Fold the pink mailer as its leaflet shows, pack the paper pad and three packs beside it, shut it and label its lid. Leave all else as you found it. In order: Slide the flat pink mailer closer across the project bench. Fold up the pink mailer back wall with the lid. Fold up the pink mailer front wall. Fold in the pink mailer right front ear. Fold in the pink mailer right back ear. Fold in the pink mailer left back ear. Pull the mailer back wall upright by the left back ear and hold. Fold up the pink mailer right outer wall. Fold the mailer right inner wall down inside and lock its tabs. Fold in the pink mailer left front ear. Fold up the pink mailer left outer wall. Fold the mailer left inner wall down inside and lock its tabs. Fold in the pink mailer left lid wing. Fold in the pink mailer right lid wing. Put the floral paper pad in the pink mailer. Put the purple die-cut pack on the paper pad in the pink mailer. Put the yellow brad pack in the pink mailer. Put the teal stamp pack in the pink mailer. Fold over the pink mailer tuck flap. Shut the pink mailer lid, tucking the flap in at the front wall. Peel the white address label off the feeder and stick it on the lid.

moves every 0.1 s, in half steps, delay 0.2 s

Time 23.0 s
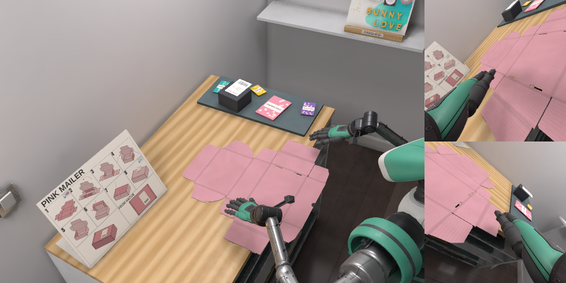C544 R593817558494600501418495556030t556604575i526644596m504654602r482645598l460623585e684821538 L505815471498600507554507416030t556396575i527356597m504346602r482356597l460377585e541754366

R446520434507488513500 L407512435513518509500
R446520434505488512500 L411516441513520509500
R445522436505488512500 L414518448512522508500
R445522436505490512500 L421524469510524507500
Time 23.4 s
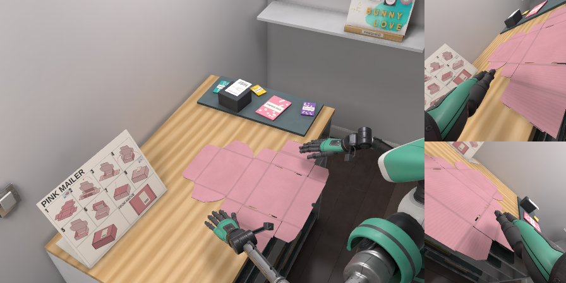C544 R581822544485599506414485549030t556604575i526644596m504654602r482645598l460623585e680826534 L485818458493598518542519411030t556396575i527356597m504346602r482356597l460377585e545755361

R445520436505490512500 L431530494510526507500
R444522438507488513500 L444538523509528505500
R444522438507488513500 L450542546507530504500
R442522437505490512500 L454546560507532504500
